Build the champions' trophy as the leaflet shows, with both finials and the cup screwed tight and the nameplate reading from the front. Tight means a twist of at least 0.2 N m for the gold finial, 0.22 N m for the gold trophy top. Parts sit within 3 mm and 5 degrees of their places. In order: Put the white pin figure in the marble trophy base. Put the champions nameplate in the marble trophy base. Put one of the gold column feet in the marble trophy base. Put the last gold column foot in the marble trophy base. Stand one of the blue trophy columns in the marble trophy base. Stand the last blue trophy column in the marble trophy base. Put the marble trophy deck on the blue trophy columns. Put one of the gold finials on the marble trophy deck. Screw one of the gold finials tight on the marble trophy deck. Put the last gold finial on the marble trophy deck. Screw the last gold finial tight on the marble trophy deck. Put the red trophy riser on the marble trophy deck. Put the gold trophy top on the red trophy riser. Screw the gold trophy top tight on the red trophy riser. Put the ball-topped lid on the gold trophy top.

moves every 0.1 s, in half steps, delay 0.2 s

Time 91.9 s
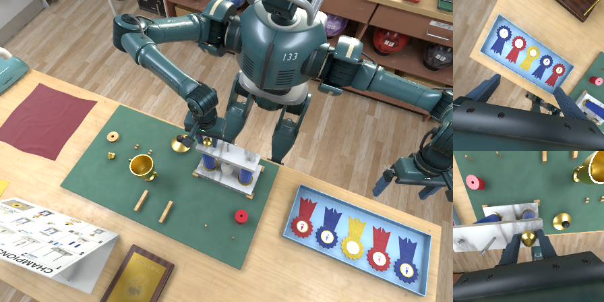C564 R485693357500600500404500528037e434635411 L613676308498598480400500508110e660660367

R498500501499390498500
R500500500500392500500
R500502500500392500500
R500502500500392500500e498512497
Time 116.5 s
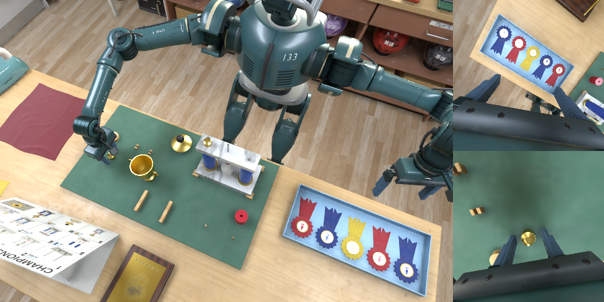C564 R390742370499600500460500409047e414668437 L613676308498598480400500508110e659660366

hold
hold
hold
hold
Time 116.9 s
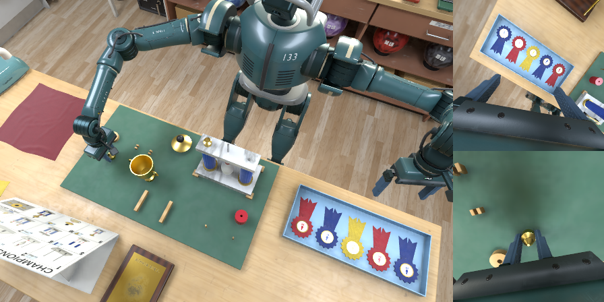C564 R390742370499600500460500409026e414668437 L613676308498598480400500508110e659660366

R504472500
R512442500500498500500e498470511 Le499500498
R529422500500490500500
R549420502502480499500
R565422501502472499500
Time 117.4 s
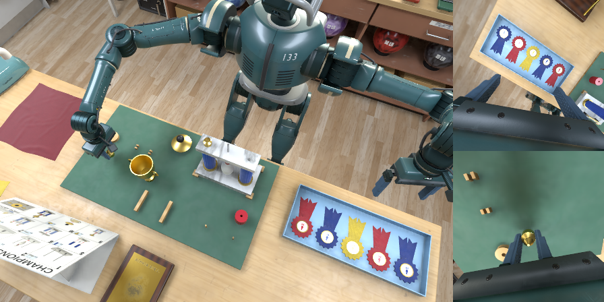C564 R392734369499600500461500408026e414665438 L613676308498598480400500508110e659660366

R572428501502466499500
R575432502500462500500
R577434500500458500500
R575436499502456499500
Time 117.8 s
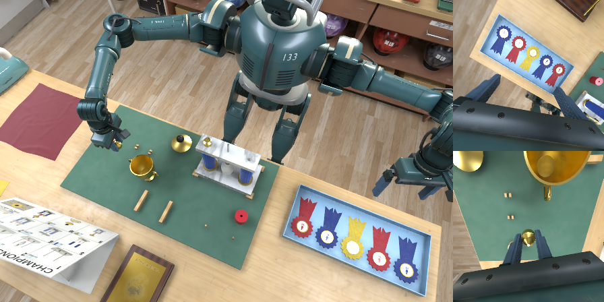C564 R406718369499600500482500402026e414659443 L613676308498598480400500508110e659660366

R574436500502456499500
R574438500501454497500
R572438501499452498500e508468487
R571438499500450500500e509468485
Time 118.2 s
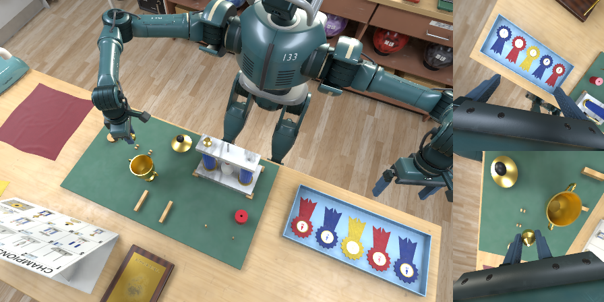C564 R422704369499600500515500401026e414655443 L613676308498598480400500508110e659660366

R572438501500450500500
R571440499502450499500
R571442499502448499500
R572444497500448500500
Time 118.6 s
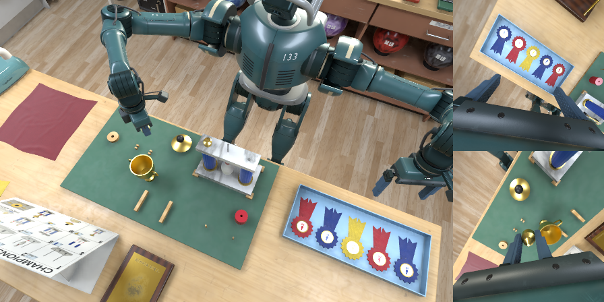C564 R437690369499600499550500413026e416649440 L613676308498598480400500508110e659660366

R575450494500450500500
R581458488500448500500e527468457
R583466482500448500500
R585476476502450499500
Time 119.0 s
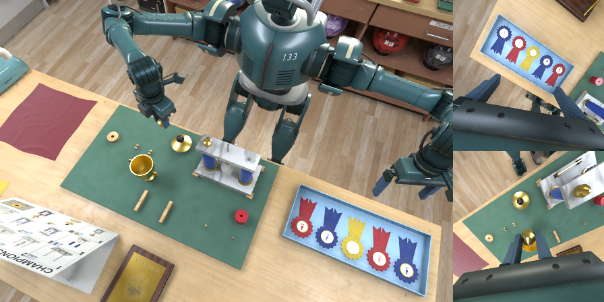C564 R451680368499600500576500435026e420643432 L613676308498598480400500508110e659660366

R587486472502450499500
R586494468499450498500
R588498467499450498500e546488439
R588500467499452498500e552488440
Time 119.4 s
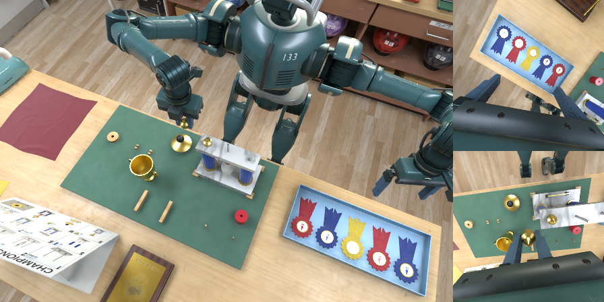C564 R472674361499600500597501474026e427638420 L613676308498598480400500508110e659660366

R588500467500454500500e556492440
R589500464500456500500e562496441
R590502463499456498500e567496442
R591506465499460498500
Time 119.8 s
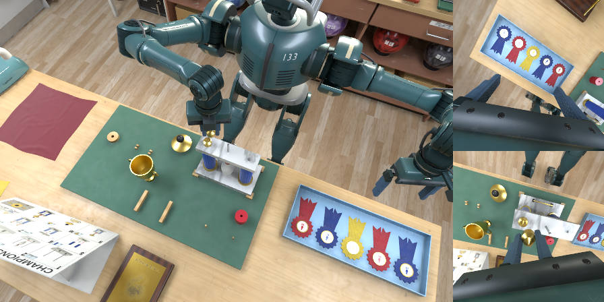C564 R491674354499600500600501510026e438636406 L613676308498598480400500508110e659660366

R588512467497464499500
R574526471498470501500
R559540476500474500500
R537550483499480498500
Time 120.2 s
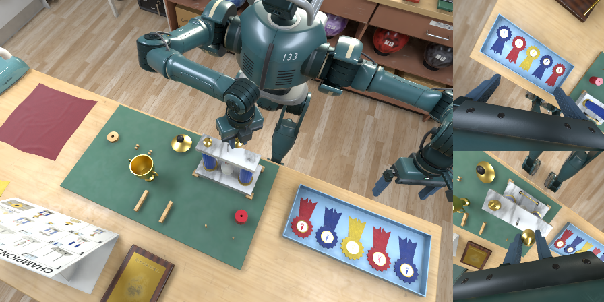C564 R510676346499600500592501538026e453636394 L613676308498598480400500508110e659660366

R519552492499484498500
R506538498
R502520499
hold
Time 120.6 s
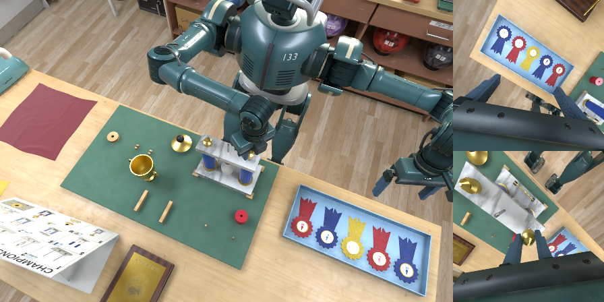C564 R517686343500600500586500551026e459641388 L613676308498598480400500508110e659660366

hold
hold
R498506501
R498512501498498501500
R499516498
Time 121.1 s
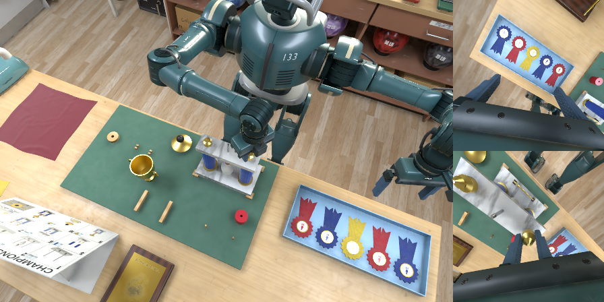C564 R517688342500600500586500551026e459643388 L613676308498598480400500508110e659660366

R500514500
R500514500
R500514500
hold
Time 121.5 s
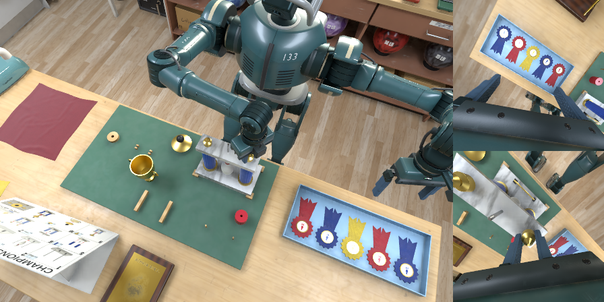C564 R517691342499600499586501552026e458644388 L613676308498598480400500508110e659660366

hold
R498504501500524500500
R498504501500550500500
R498504501501576502500e503484505
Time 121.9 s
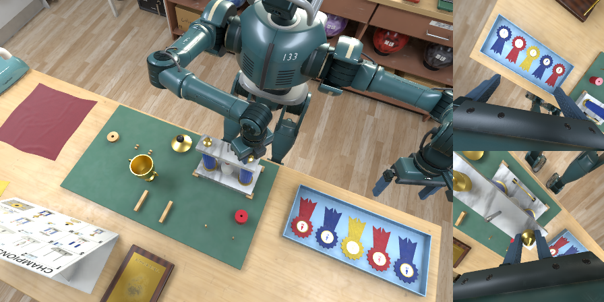C564 R517692342499600499586501552026e458645388 L613676308498598480400500508110e659660366

R498504501500598500500
R500504500500608500500
R500504500500610500500
R500504500500610500500
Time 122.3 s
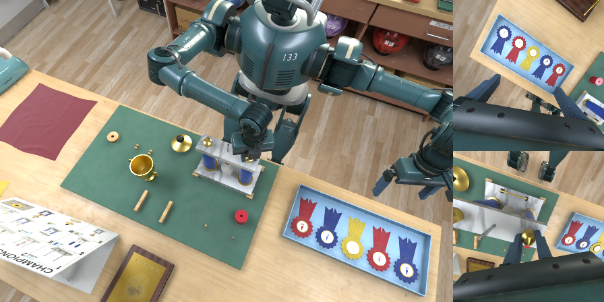C564 R517692342499600499599501511026e459642389 L613676308498598480400500508110e659660366

R500504500500610500500e504478507
R500504500500610500500
R500504500500612500500
R500504500500610500500
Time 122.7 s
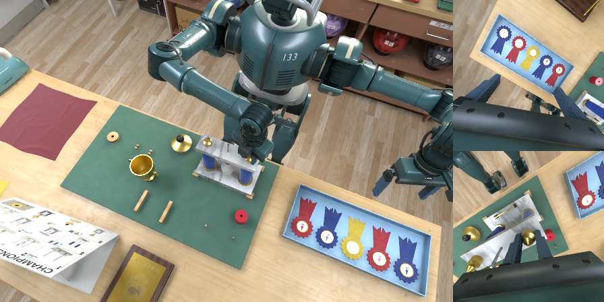C564 R517692342499600499577500436026e460638390 L613676308498598480400500508110e659660366

R500504500499610498500e508476509
R500504500499610498500
R500504500500610500500
R500504500500610500500
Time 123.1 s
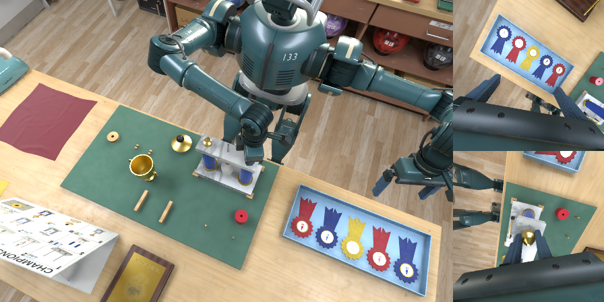C564 R517692342499600499495499400026e461634391 L613676308498598480400500508110e659660366

R500504500500610500500
R500504500500610500500e516470511
R500504500500610500500
R500504500500610500500
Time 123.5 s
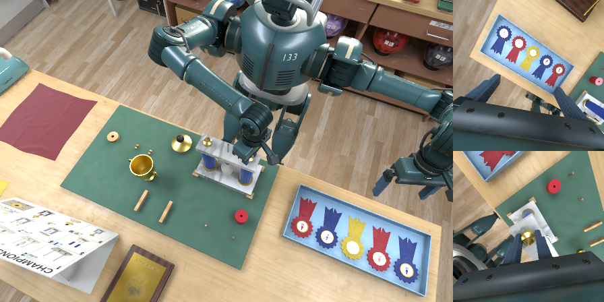C564 R517692343499600500424499435026e463629393 L613676308498598480400500508110e659660366

R499504498500610500500
R499504498500608500500
R499504498500610500500
R499504498500610500500e529470515
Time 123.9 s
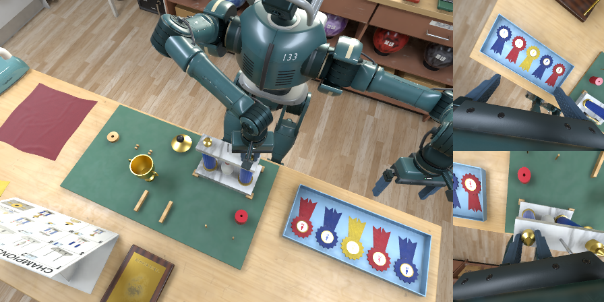C564 R517692343499600500401499511026e467623395 L613676308498598480400500508110e659660366

R499504498500610500500
R499504498500610500500
R499504498501606502500
R497504499501586502500
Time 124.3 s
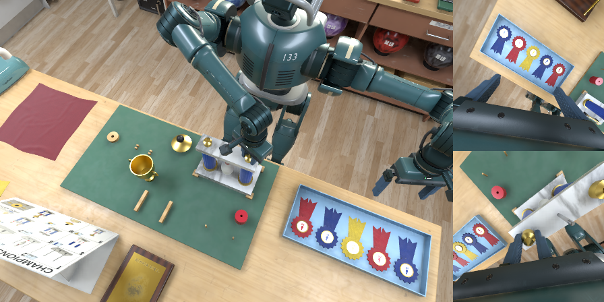C564 R517692343500600500440500580026e472617398 L613676308498598480400500508110e659660366

R497504499500562500500
R497504499500534500500
hold
hold
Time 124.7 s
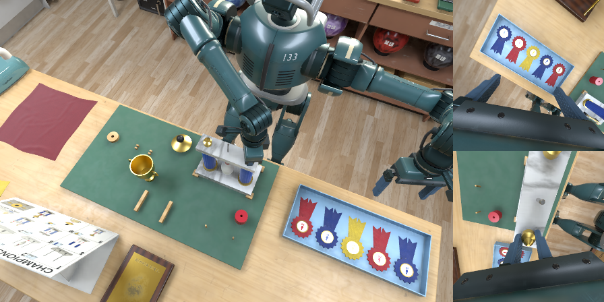C564 R517692343500600500500500600026e477613401 L614676308498598480400500508110e659660366

R500500500
hold
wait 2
R497502499501478502511
R497504499499452503500
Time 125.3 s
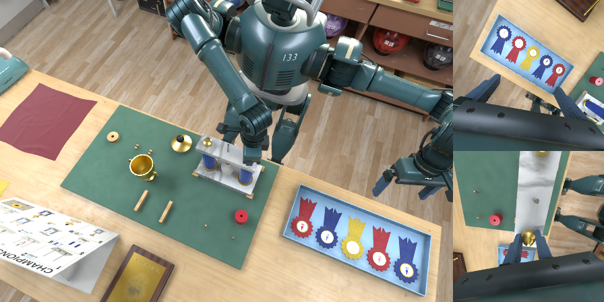C564 R517692343500600500505500600026e478613401 L613676308498598480400500508110e659660366

R497504499500424500500
R500500500500402500500
R502498499500392500500
R501500502500392500500
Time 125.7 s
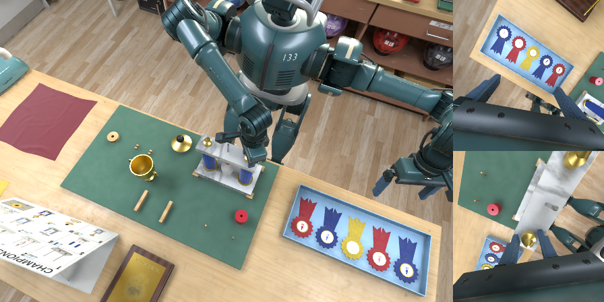C564 R516693342500600500463500593037e474615399 L613676308498598480400500508110e659660366

R500502500500392500500
R500500500500390500500e482524488
R500500500500390500500
R500500500500392500500
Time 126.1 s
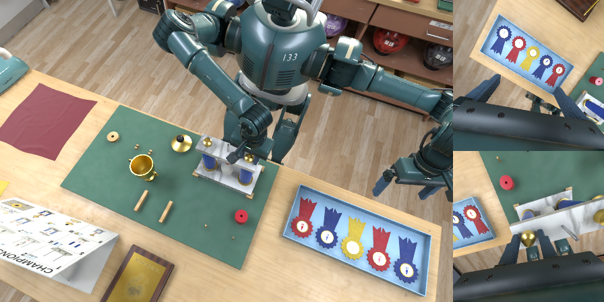C564 R517693342499600500407500537037e468621396 L613676308498598480400500508110e659660366

R500500500500392500500
R500500500500392500500
R500500500501392502500
R500500500501392502500e492520491
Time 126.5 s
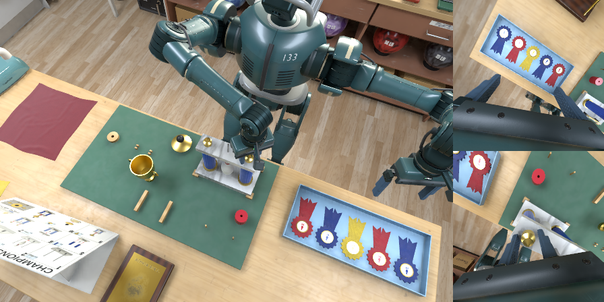C564 R517693342499600500409499458037e464627394 L613676308498598480400500508110e659660366

R500500500500390500500
R500500500500390500500
R500502500500392500500
R500500500500392500500e494518494
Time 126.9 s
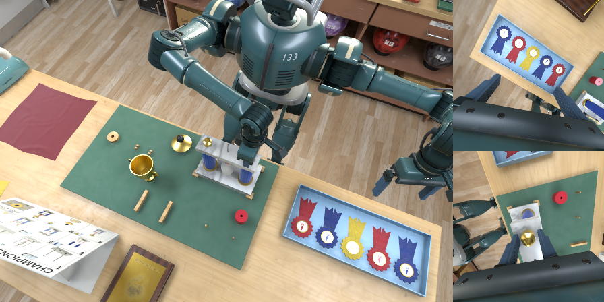C564 R517693342498600499459499409037e462632392 L613676308498598480400500508110e659660366

R501500502500392500500
R501500502500390500500
R500500500501390502500
R499500498501392502500
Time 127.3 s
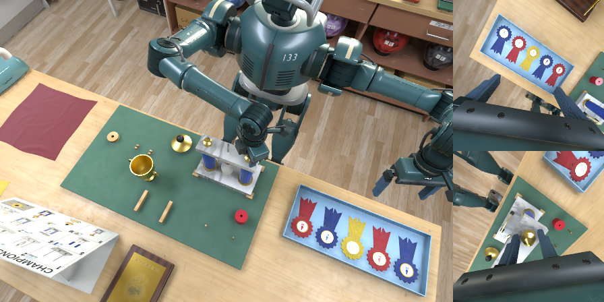C564 R517693343499600499548499412037e460637390 L613676308498598480400500508110e659660366

R500500500500392500500e498514494
R500500500502390499500
R500500500501390502500
R500502500500396500500
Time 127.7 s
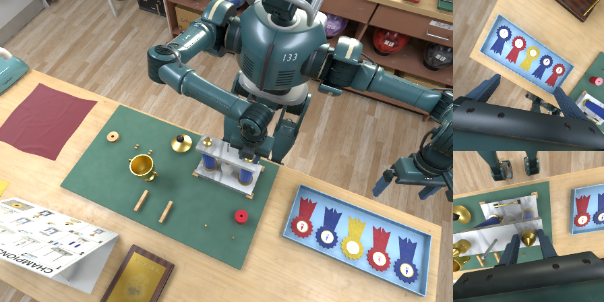C564 R517693342499600499597500475037e459641389 L613676308498598480400500508110e659660366

R500500500500414500500
R500500500500442500463
R502500499500490500500
R500500500500536500500
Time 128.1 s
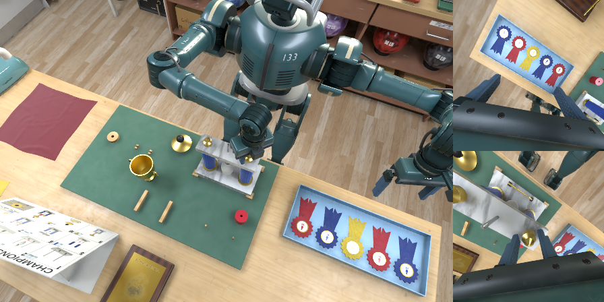C564 R516693342499600499590501543037e458645388 L613676308498598480400500508110e659660366

R500500500500574500500e503482505
R500500500500598500500
R500500500500608500500
R500500500500608500500
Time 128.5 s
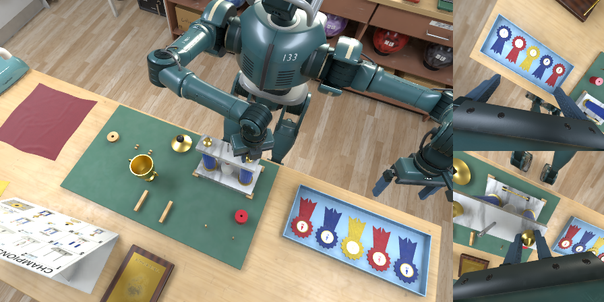C564 R517693342499600499598501520026e458644388 L613676308498598480400500508110e659660366

R500500500500608500500
R500500500500608500500
R500500500500610500500e507474507
R500500500500610500500
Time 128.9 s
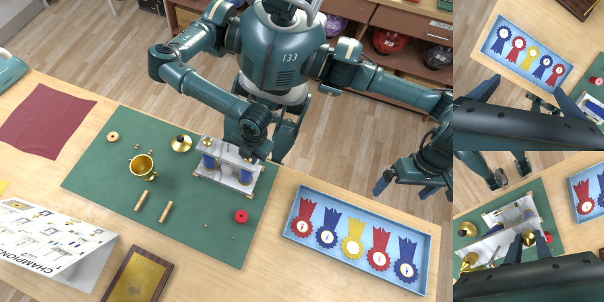C564 R517693342499600499576500435026e459640389 L613676308498598480400500508110e659660366

R500500500500608500500
R500500500500608500500
R500500500500610500500
R500500500500610500500
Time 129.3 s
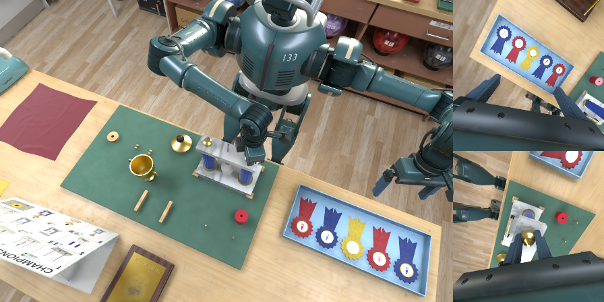C564 R517693342499600499505499400026e460636391 L613676308498598480400500508110e659660366

R500500500500608500500e513472508
R500500500500608500500
R500500500500610500500
R500500500500610500500
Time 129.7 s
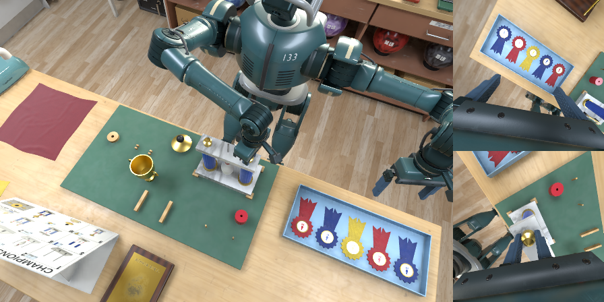C564 R517693342499600500431499428026e462631392 L613676308498598480400500508110e659660366

R500500500500608500500
R500500500500608500500e520470513
R500500500500608500500
R500500500500610500500
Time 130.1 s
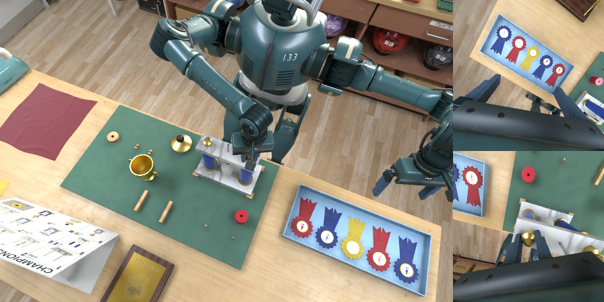C564 R517693342499600500400499501026e465626394 L613676308498598480400500508110e659660366

R500500500500610500500
R500500500500608500500
R500500500500608500500
R499500498498606501500
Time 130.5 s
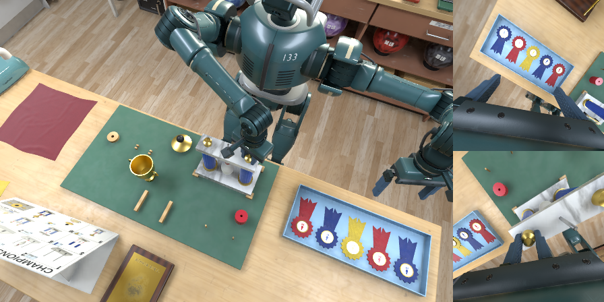C564 R517693342499600500426500567026e470620397 L613676308498598480400500508110e659660366

R499500498498586501500
R499500498500562500500
R499500498500532500500
R499500498500510500500
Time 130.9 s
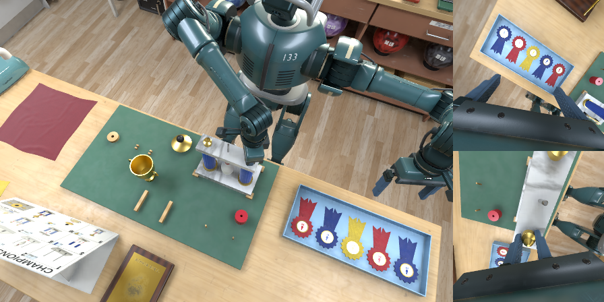C564 R517693342500600500496500600026e475615400 L613676308498598480400500508110e659660366

hold
hold
R499500498500478500511
R499500498500452500500e491506497
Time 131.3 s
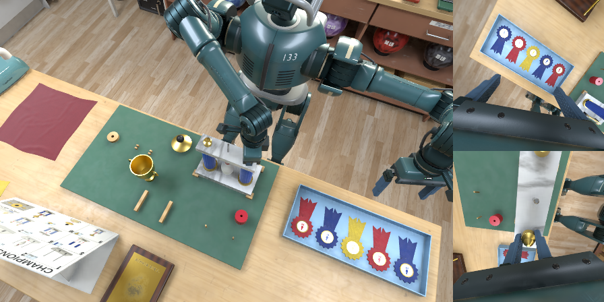C564 R517693342500600500505500600026e476614400 L613676308498598480400500508110e659660366

R500500500500422500500
R501500502500400500500
R500500500500392500500
R500500500500392500500
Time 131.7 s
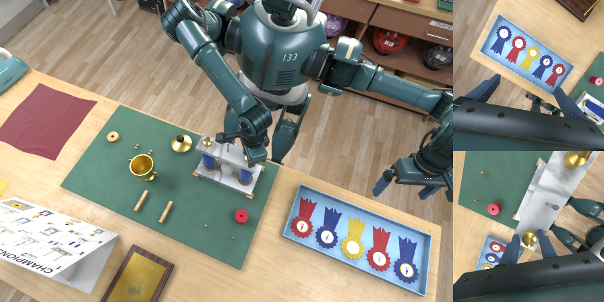C564 R517693342500600500463500593037e474615399 L613676308498598480400500508110e659660366

R500500500500392500500
R500500500500392500500
R500500500500392500500
R500500500500392500500e487520492
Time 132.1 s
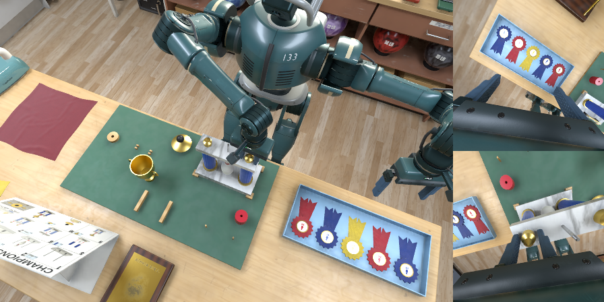C564 R517693342499600500411499546037e468622396 L613676308498598480400500508110e659660366

R500500500500392500500
R501500502500392500500
R500500500500392500500
R500500500500390500500
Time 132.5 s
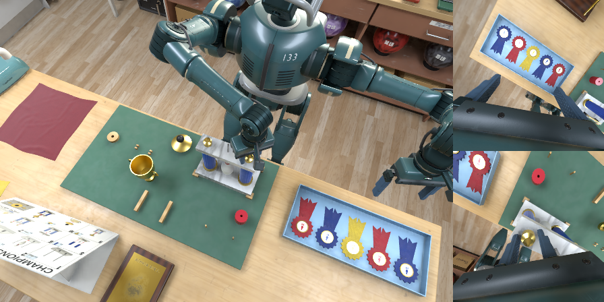C564 R517693342499600500409499458037e464627394 L613676308498598480400500508110e659660366

R500500500500390500500
R500502500500392500500e491518494
R500502500500392500500
R500500500500392500500
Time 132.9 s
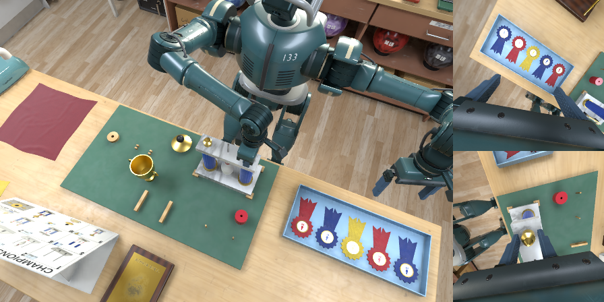C564 R517693342499600499469499405037e461633391 L613676308498598480400500508110e659660366

R498500501501392502500
R500500500501390502500
R500500500500390500500
R500500500500390500500e495516496
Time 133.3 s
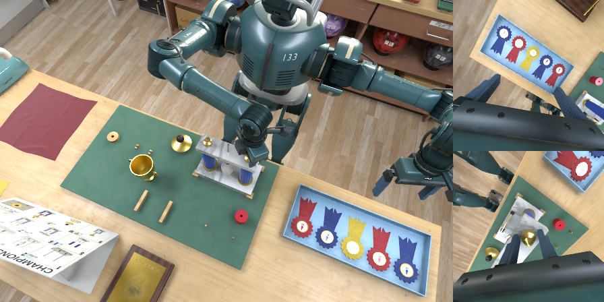C564 R516693342498600499548500412037e460638390 L613676308498598480400500508110e659660366

R500500500500392500500
R500500500500392500500
R500500500501392502500
R500500500501394502500
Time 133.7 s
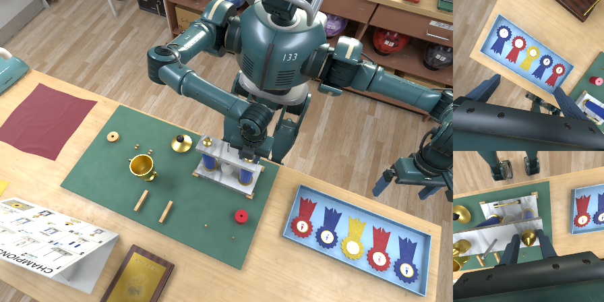C564 R517693342499600499594500465037e459642389 L613676308498598480400500508110e659660366

R500500500500414500500e501508497
R500502500500442500463
R500500500500488500500
R500500500500536500500
